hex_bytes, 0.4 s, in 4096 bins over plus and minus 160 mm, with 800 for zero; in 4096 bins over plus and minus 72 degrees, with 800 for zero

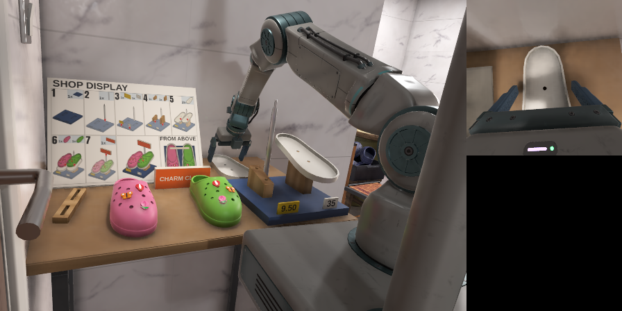R 10 325 1123, -17 91 38, 91 -1 42, 110. Camera 1159, 3 27 96, 99 -11 0

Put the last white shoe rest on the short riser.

8017F78DA800800800000
